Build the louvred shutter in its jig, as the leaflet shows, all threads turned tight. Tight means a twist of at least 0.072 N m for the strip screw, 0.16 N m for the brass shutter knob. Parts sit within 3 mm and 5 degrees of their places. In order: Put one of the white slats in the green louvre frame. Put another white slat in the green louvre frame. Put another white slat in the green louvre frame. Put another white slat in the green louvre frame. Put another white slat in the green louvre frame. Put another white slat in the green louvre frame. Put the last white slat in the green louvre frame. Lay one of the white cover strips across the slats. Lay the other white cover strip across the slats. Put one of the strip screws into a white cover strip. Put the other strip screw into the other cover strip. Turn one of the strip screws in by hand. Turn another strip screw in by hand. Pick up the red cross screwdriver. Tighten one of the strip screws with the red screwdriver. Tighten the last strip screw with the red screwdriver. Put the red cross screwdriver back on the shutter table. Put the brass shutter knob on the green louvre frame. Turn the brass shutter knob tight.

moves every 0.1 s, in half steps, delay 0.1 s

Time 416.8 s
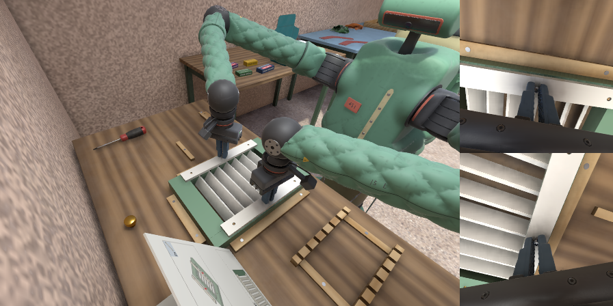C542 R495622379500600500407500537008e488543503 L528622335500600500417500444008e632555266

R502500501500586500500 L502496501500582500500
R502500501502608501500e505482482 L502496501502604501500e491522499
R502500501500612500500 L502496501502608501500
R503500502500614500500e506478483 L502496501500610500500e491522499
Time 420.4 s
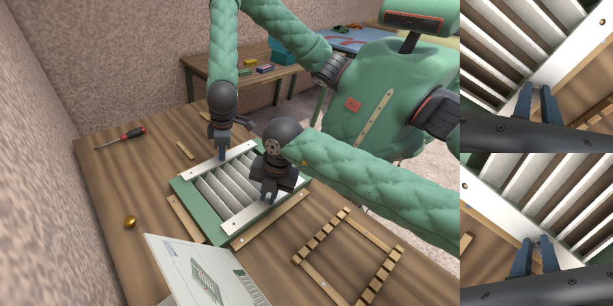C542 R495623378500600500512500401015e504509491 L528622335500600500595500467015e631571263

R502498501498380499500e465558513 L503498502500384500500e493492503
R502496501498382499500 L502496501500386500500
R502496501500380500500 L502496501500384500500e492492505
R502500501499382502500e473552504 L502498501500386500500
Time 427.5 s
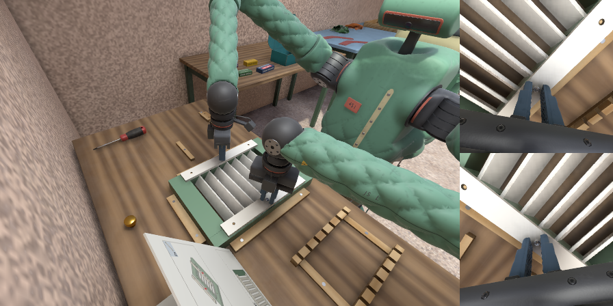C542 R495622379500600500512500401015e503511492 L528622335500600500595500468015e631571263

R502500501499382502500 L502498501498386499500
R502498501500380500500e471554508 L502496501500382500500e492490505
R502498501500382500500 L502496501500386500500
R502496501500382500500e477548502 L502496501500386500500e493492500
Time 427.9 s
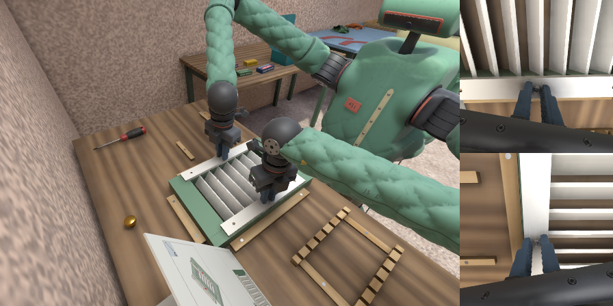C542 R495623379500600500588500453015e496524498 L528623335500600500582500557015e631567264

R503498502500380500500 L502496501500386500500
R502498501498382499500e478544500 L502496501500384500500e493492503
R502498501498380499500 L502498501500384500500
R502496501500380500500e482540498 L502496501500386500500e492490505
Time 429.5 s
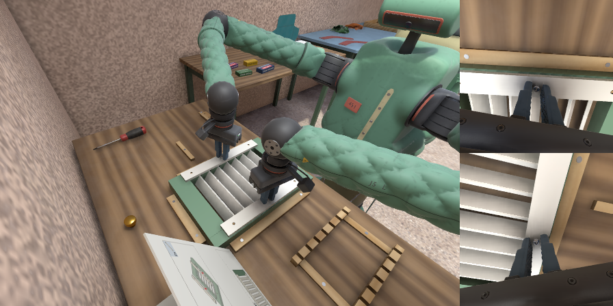C542 R495623378500600500408500538015e487547503 L528622335500600501417501445013e632556265

hold
hold
hold
R502498501500524500500 L502498501499524502500
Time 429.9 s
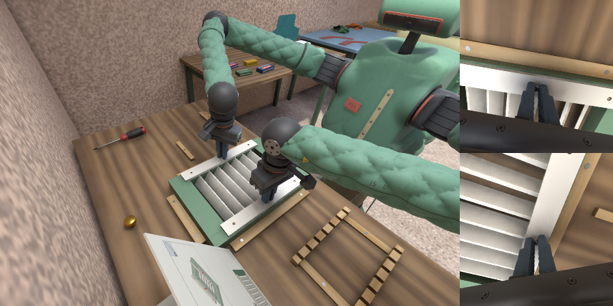C542 R495623379500600500407500536008e487547503 L528622336500600501418501443008e632556265

R502498501500568500500e500494488 L502498501499566502500e490512501
R502498501500602500500 L502498501500598500500
R502498501500614500500e504482486 L502498501500610500500
R502498501500616500500 L502498501500610500500
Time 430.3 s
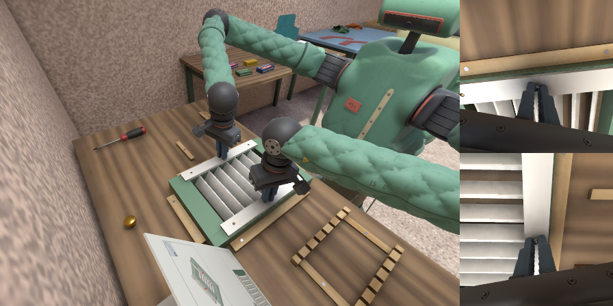C542 R495623378500600500437500577008e488544503 L528622336500600500401500489008e632558265

R502496501500614500500e505480484 L502498501500608500500e491520499
R501496503500612500500 L502498501500608500500
R501496503502616501500e507476485 L502498501500614500500
R501496503502618501500 L502498501500614500500e490522501
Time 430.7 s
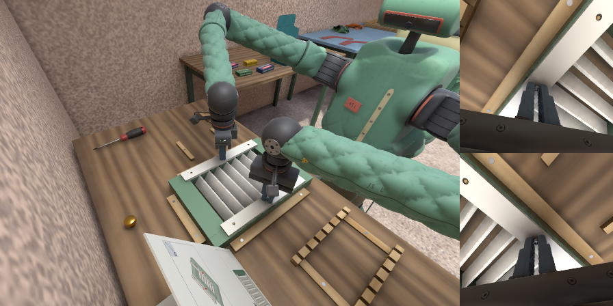C542 R495623378501600500503500600008e489540502 L528622336500600500416500555008e632561265

R501496503502620501500e509472482 L502498501500616500500
R501496503500620500500 L500498500500616500500
R501496503500620500500e509472482 L500496500500616500500e492522502
R502496504502620501500 L502496501500616500500
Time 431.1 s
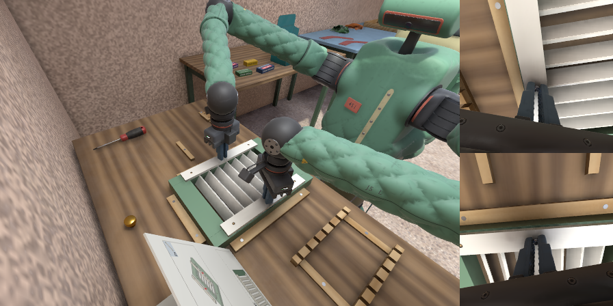C542 R495623378501600500583500556008e492532500 L528622335501600500493500600008e631565264

R502496504502620501500e512468477 L502496501500614500500e493518500
R502496504500620500500 L502496501500614500500
R502496504500618500500e515466474 L502496501500614500500e493518500
R502496504501618498500 L501496503500614500500
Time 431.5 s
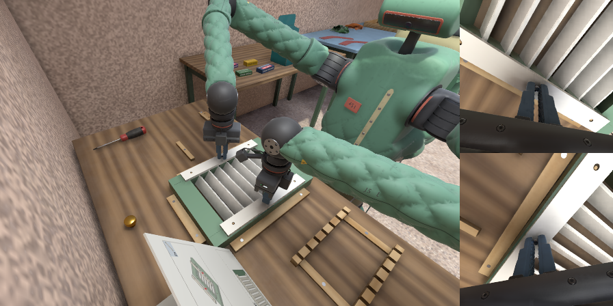C542 R495623378500600499599500483008e495526499 L528622335501600500561500579008e631567264

R503496502503620499500e519462467 L502496501500616500500e493518500
R503496502503620499500 L502496501502618501500
R503496502502618501500e523460465 L503496502502616501500e493516500
R503496502500618500500 L503496502500614500500
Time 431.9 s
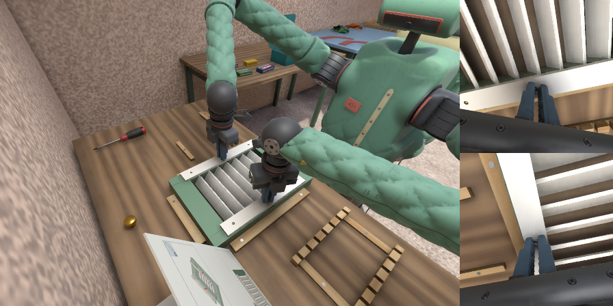C542 R495623378500600500552500415008e500517495 L528622335500600500600500508008e631570263

R503496502500618500500e528456461 L502496504500612500500e491514503
R503496502500620500500 L501496503500614500500
R503496502500618500500 L502496504500614500500e492514502
R504496500501620498500 L503496502500616500500
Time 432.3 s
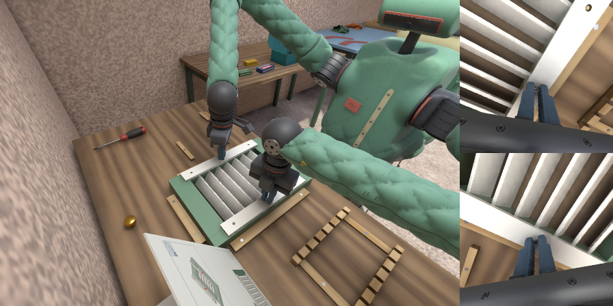C542 R495623378500600499470499405008e506506490 L528623335500600500574500433008e631572263

R503496502501612498510e539456444 L503496502500608500510
R503496502500570500507 L502496501500570500507
R502496501502528501500
L501498503
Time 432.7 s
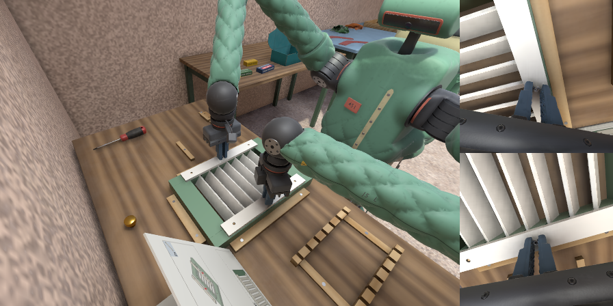C542 R495623379500600500413500450015e515496482 L528622335500600500511500401016e631574263

R499498502500492500500 L500498504500492500500
R502498501498452499500 L501498503500454500500e493500503
R503496502500410500500 L501498503500412500500
R502498504500384500500 L501498503500388500500e492492505
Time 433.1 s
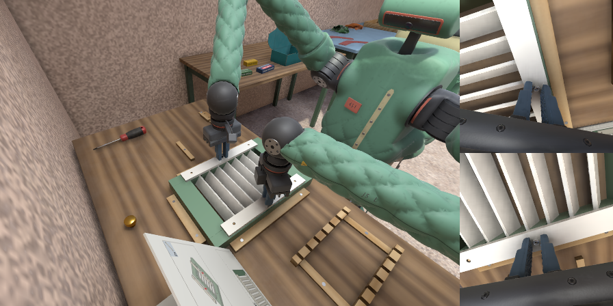C542 R495623378500600500420500440015e514498484 L528622335500600500523500403015e631573263

R501498503500382500500 L501496503500388500500
R501498503500382500500 L502494501500386500500
R501496503500382500500e458562518 L502498501500386500500e493496503
R502498501498382499500 L502498501500384500500
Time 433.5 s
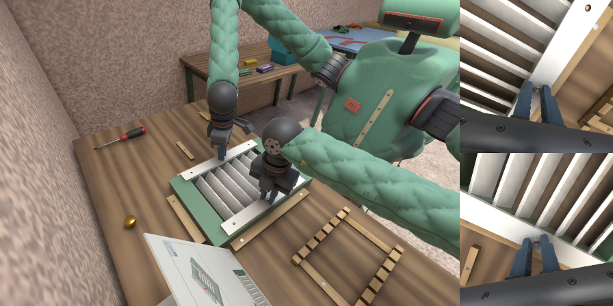C542 R495622378500600500502500400015e503512493 L528622335500600500591500458015e631571263

R502498501498380499500e465558510 L502496501500384500500e493492503
R502498501500380500500 L502498501500384500500
R502496501499378502500e472552506 L502496501500384500500e492492505
R502498501500380500500 L502498501500384500500
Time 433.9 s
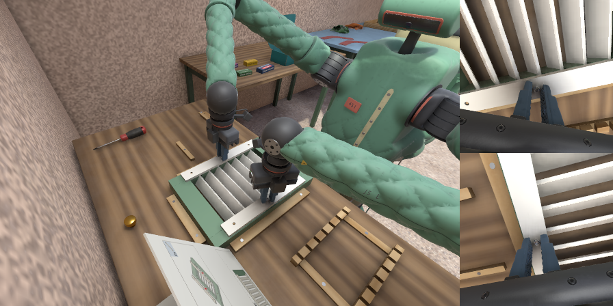C542 R495622378500600500576500435015e497522497 L528623335500600500592500538015e631568263

R502498501500380500500e475550503 L502496501500384500500e492492505
R502498501500382500500 L502498501500384500500
R503498502498380499500e480544501 L502496501500384500500e492492505
R502498501498380499500 L502498501500386500500
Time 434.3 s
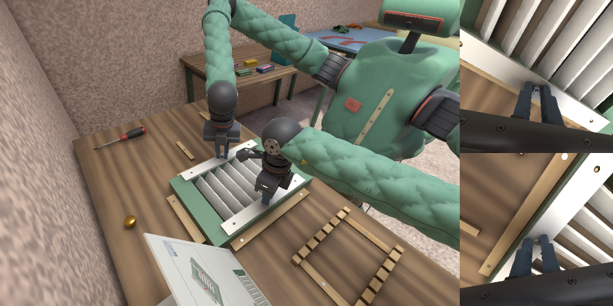C542 R495623379500600500599500515015e493530500 L528623335500600500534500594015e631566264

R502496501500380500500e482540498 L502496501500384500500e493490507
R502498501500382500500 L502496501500384500500
R503498499500380500500e484538495 L502496501500384500500e492490505
R502498501500380500500 L502498501500384500500
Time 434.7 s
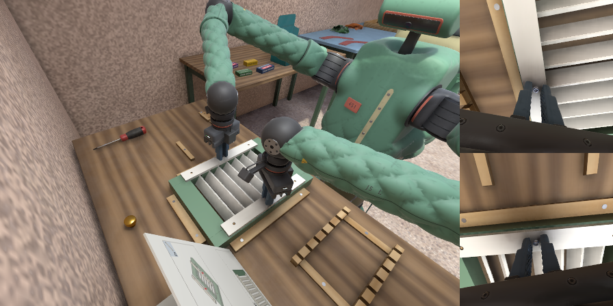C542 R495622379500600500562500578015e491535501 L528622335500600500464500593015e632563264

R502496501500384500500e487532494 L502496501500388500500e495490504
R502498501500386500500 L502498501500390500500
R502496501500384500500e490532493 L502496501500388500500e492488505
R502498501500386500500 L502498501500390500500
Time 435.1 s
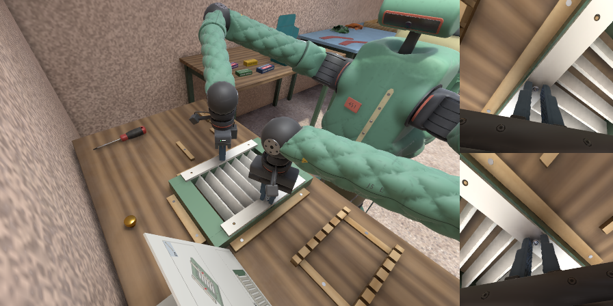C542 R495622379500600500472500596015e488543503 L528623335501600500404501528015e632559265

R502498501500388500500e491528496 L502496501499392502500
R503498499500386500500 L503498499500390500500
R503496499500410500485e493522493 L502496501500414500485e492492505
R502496501500454500500 L502496501500456500500
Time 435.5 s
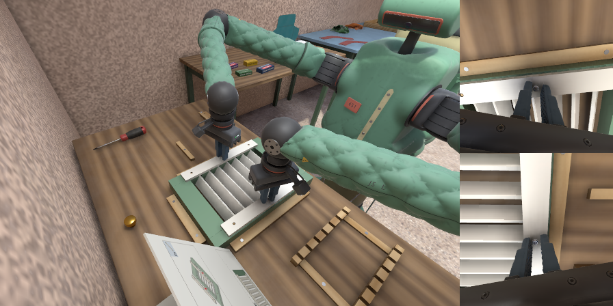C542 R495623379500600500416500554015e487547503 L528622335500600500408500460015e632557265

hold
R502498501
hold
hold
hold
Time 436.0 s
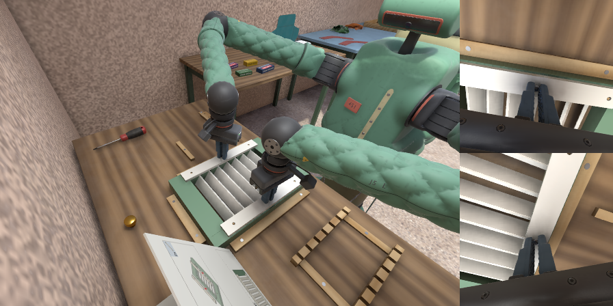C542 R495622378500600500407500536008e487548503 L528622335500600500418500443008e632556266

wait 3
L503498499
hold
hold
R502498501500546500500 L503498499500544500500
R502498501500590500500e502488489 L503498499500588500500e491520499
R502498501500612500500 L503498499500608500500
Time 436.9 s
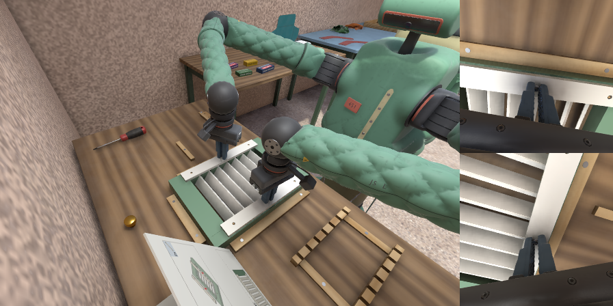C542 R495622378500600500411500547008e487547503 L528622336500600500412500452008e632557265

R502498501500614500500e504482486 L503498499500608500500
R502498501500614500500 L503498499500610500500
R501498503502616501500e505478484 L503498499500612500500e493520500
R501498503502614501500 L503498499500610500500
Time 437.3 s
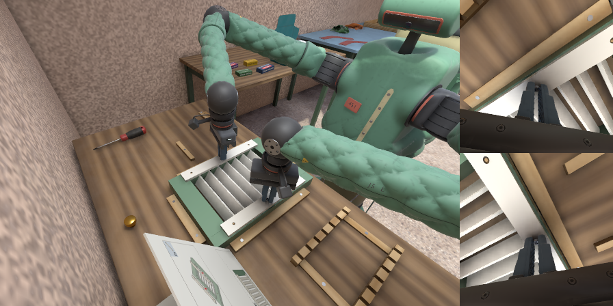C542 R495622378500600500473500596008e488542503 L528622336500600500404500528008e632560265

R501498503500616500500e506478483 L503498499500612500500e493520500
R501498503500618500500 L503498499500614500500
R501498503502620501500e509474482 L503498499500614500500e491520499
R501498503502620501500 L503498499500614500500
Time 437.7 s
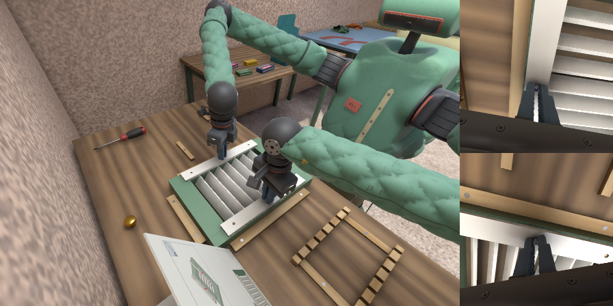C542 R495623378501600500561500579008e491535501 L528622335500600500463500593008e632564264

R502498504502620501500e510470480 L503498499500616500500e493518500
R502498504500620500500 L502498501500616500500
R502498504500622500500e512468477 L502498501499616502500e492518502
R502496504501622498500 L502498501499616502500
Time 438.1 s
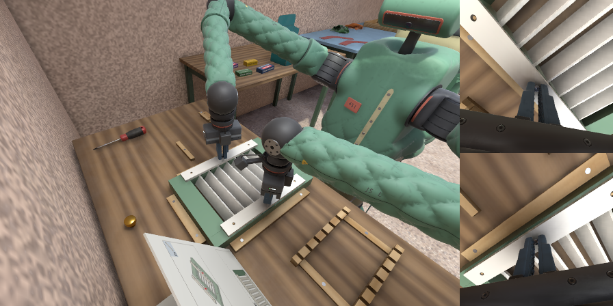C542 R495623378500600499599500517008e493530500 L528622335501600500534499594008e632566264

R502496504503620499500e516464472 L502498501500614500500e492518502
R503496502503622499500 L502498501500616500500
R503496502502620501500e521460468 L502498501500616500500e492516502
R503496502500620500500 L502498501500616500500
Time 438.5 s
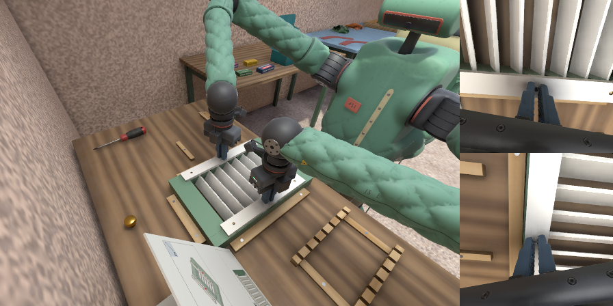C542 R495623378501600500570499428008e498519496 L528622335500600500596500530008e631569263

R503496502500622500500e523458465 L502498501500616500500e492516502
R503496502501618498500 L502498501500614500500
R503496502503620499500e528454456 L502498501500616500500e493516500
R503496502503622499500 L502498501500618500500
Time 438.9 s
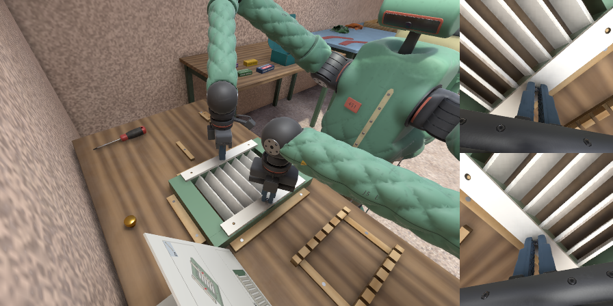C542 R495623378500600499502499400008e503512493 L528622335500600500591500459008e631571263

R503496502502620501500 L503498502502616501500e494514501
R503496502500620500500e538452448 L503498502502616501500
R503496502500594500510 L503498502500590500510
R502496501500550500507 L504498500500548500507
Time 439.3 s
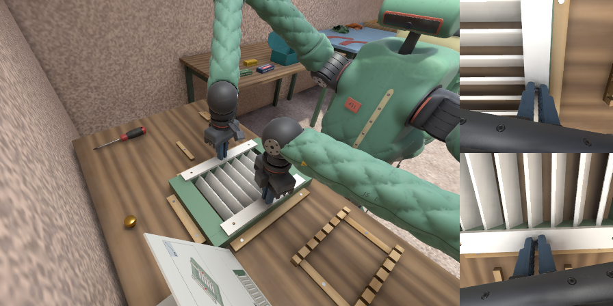C542 R495623378500600499426500433008e511500486 L528622335500600500531500405008e631573263

hold
hold
R501496503500474500500 L500496504498474499500
R503498502500428500500 L501496503498430499500
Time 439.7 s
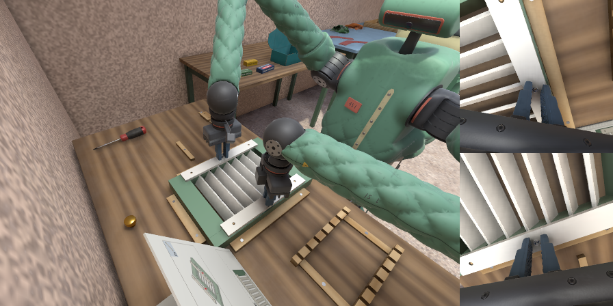C542 R495622378500600499413500451015e514497484 L528623335500600500511500401015e631573263

R501498503500394500500 L501498503500398500500e493500503
R501500503500382500500 L499498502500386500500
R501498503500382500500 L501496503500386500500e492492505
R502498501500378500500e458564518 L502496501500382500500
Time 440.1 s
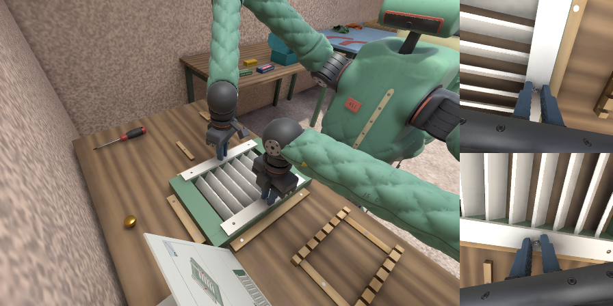C542 R495622378500600500459500409015e506506490 L528623335500600500566500425015e631572263

R502496501500378500500 L502496501500382500500
R503496499500382500500e467554510 L502498501500386500500
R502498501498380499500 L502498501500384500500
R502498501498380499500e471554508 L502496501500384500500e493492503
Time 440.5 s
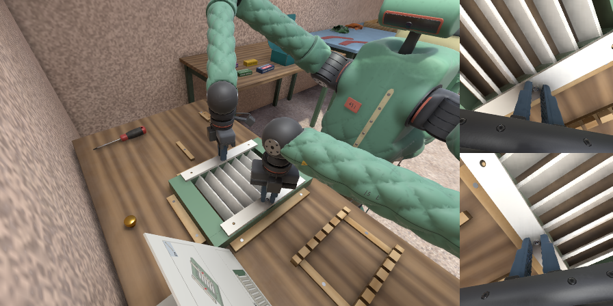C542 R495622378500600500543500409015e500517495 L528623335500600500600500498015e631570263

R502498504500382500500 L502496501498386499500
R502498501499382502500e476548501 L502496501498386499500e492490505
R502498501500378500500 L502498501500382500500
R502498501500380500500e478546500 L502496501500384500500e495492504
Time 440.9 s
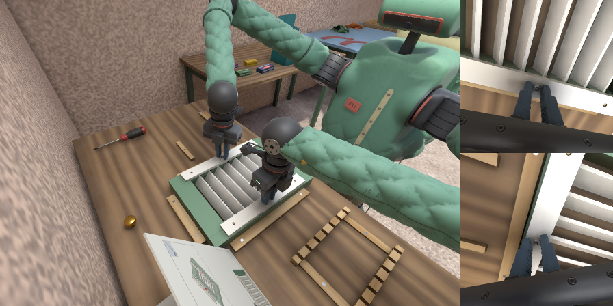C542 R495623379500600500599500483015e494528499 L528622335501600500562500579015e631567264

R503498499498380499500 L502498501500384500500
R502496501498382499500e482540498 L502496501500386500500e495490504
R502498501500380500500 L502498501500384500500
R502496501499380502500e485536493 L502496501500386500500
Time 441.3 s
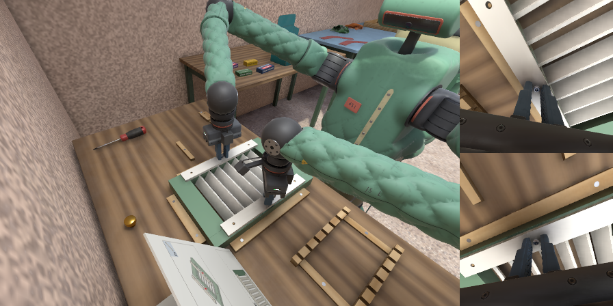C542 R495623379501600500584499555015e492534501 L528623335501600500494500600015e632565264

R503500499500382500500 L502498501500386500500
R502496501500386500500e487534494 L502496501500388500500e494490506
R502498501500388500500 L502498501500392500500
R502496501500386500500e489532495 L502496501500390500500e494488506
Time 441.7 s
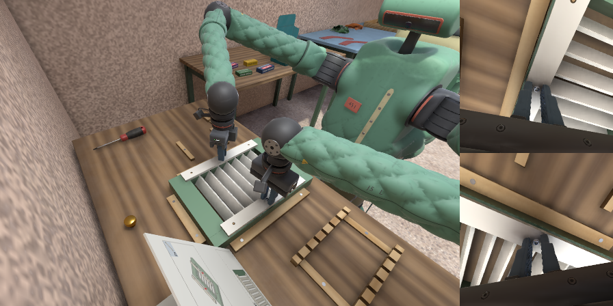C542 R495623378500600500515500599015e489540502 L528623335501600500423500564015e632562264

R502498501500386500500 L502498501500390500500
R502496501500398500485e491526492 L502496501499400502485
R502498501500436500500 L502498501500438500500
hold
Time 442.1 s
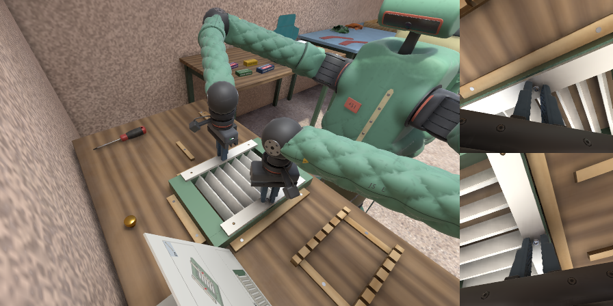C542 R495622379500600500440500580010e488545503 L528622335500600500400500493015e632559265

R502498501500496500500
R502498501500510500500 L503498499498510499500
R502498501500550500500 L503498499500548500500
R502498501500590500500e503486485 L503498499500586500500e493518500
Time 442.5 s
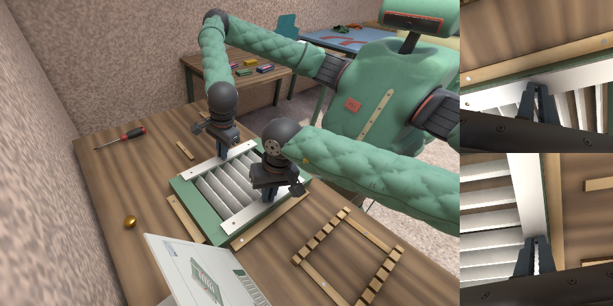C542 R495622379500600500434500575008e488545503 L528622335500600500401500486008e632558265

R502498501500610500500 L503498499500606500500
R502498501502616501500e505478484 L503498499500612500500e490518501
R502498501502614501500 L503498499500610500500
R502498501500616500500e506478483 L504498500500610500500
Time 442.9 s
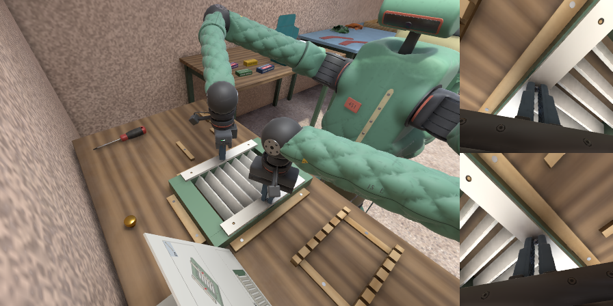C542 R495622378500600500509500600008e489540502 L528622335500600500420500560008e632562264

R502498501500614500500 L504498500500610500500
R503498502500616500500e508476484 L504498500500612500500e492518502
R503498502502620501500 L503498499500616500500
R503498502502618501500e509472479 L503498499500616500500e492518502
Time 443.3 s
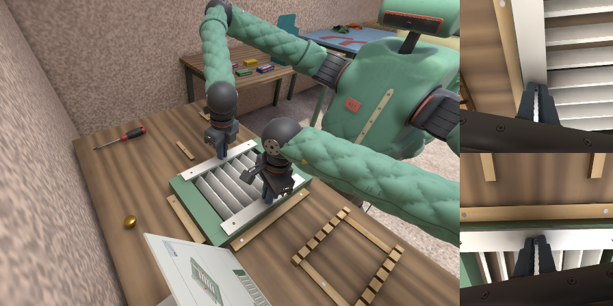C542 R495622378501600500573500568008e491535501 L528622335500600500476500597008e632564264

R503498502500618500500 L503498499500616500500
R503498502500618500500e511470479 L504498498498616499500e492518502
R503498502501618498500 L503496499497616501500
R503498502503618499500e516466472 L504496498499614502500e493516500
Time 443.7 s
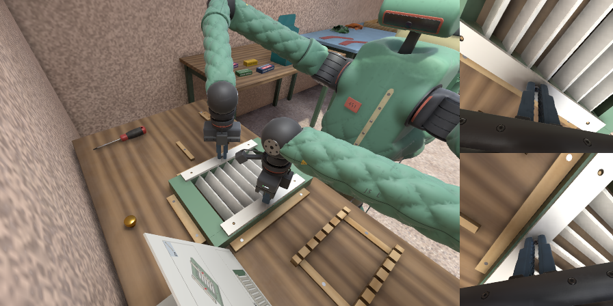C542 R495623378500600499598500479008e495526499 L528622336501600500564500576008e631568264

R503498502503618499500 L504496498500614500500
R503498502502620501500e520462470 L504496498500616500500e493516500
R503498502500620500500 L503496499500618500500
R503498502500620500500e523458465 L501496498499618502500e492516502
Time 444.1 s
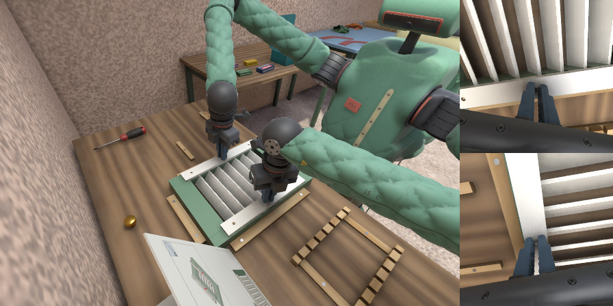C542 R495623378500600499549499413008e500517496 L528623336500600500600500505008e631570263

R503496502501618498500 L501496498499616502500
R503496502503620499500 L501496498499616502500e492516502
R503496502503618499500 L501496498499614502500
R503496502502620501500e534454451 L501496498499618502500e492512502
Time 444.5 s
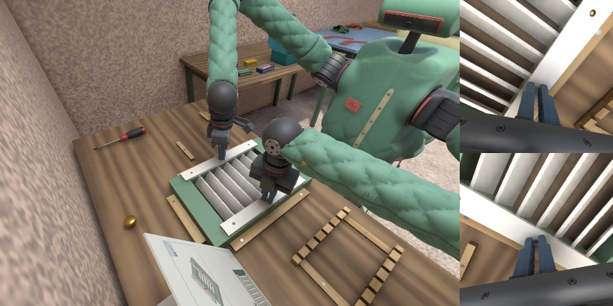C542 R495623378500600499477499403008e504509492 L528623336500600500579500438008e631572263

R503496502500616500510 L501496498500614500510
R502496501500586500507 L500496500500582500507
R502496501501542498500 L500496500499540502500
hold
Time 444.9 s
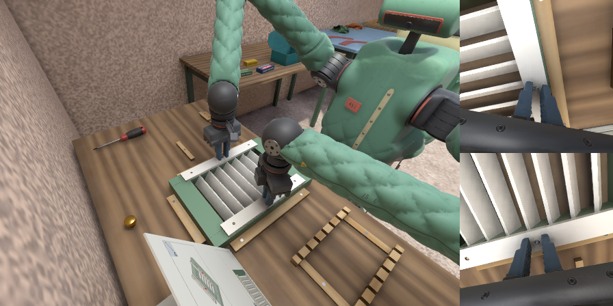C542 R495622378500600499413499450015e512499485 L528622335500600501512500401015e631574263

R501498503
hold
hold
hold
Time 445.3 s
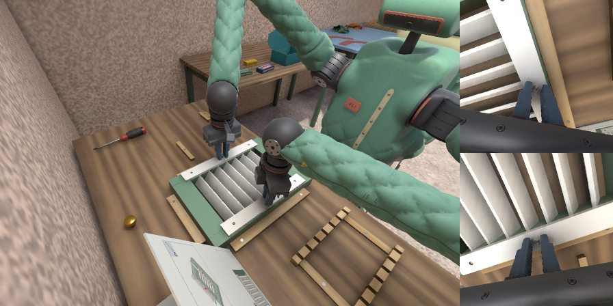C542 R495623378500600500413500451015e512499485 L528622335500600500511500401015e631574263

hold
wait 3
R501498503499452502500 L501498503500454500500e493498503
R502498501499404502500e459552516 L501498503500408500500
R501498503500382500500 L501496503500386500500
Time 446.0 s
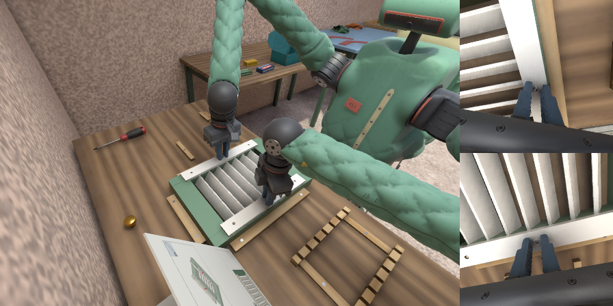C542 R495623378500600500434500425015e509503488 L528623335500600500541500409015e631573263

R501498503500382500500 L501496503500386500500e493498503
R501498503500380500500 L502496501500384500500
R503498502500382500500e462560514 L502496501500386500500e492492505
R502498501500380500500 L502498501500384500500
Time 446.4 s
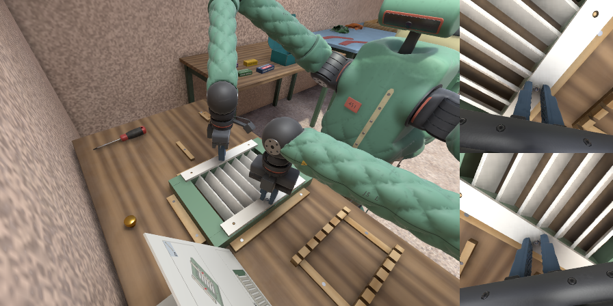C542 R495623378500600500512500401015e501514494 L528622335500600500595500467015e631571263

R502496501500380500500 L502496501500384500500e492490505
R502496501500382500500 L502498501500386500500
R502498501498382499500e475550505 L502496501500386500500e492492505
R502500501498382499500 L502498501500386500500
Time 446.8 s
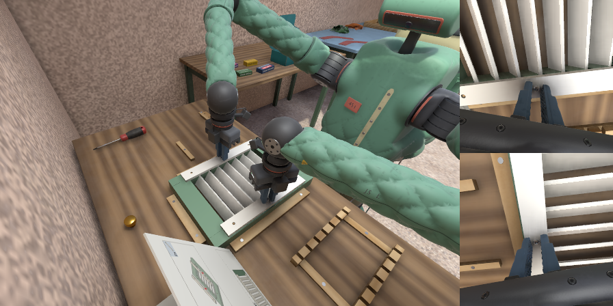C542 R495622378500600500576500435015e497522497 L528622335500600500592500538015e631569263

R502496501500380500500e477546502 L502496501500382500500e492492505
R502496501500380500500 L502498501500384500500
R502498501500382500500e481542500 L502496501500386500500e492492505
R502500501500382500500 L502498501500386500500
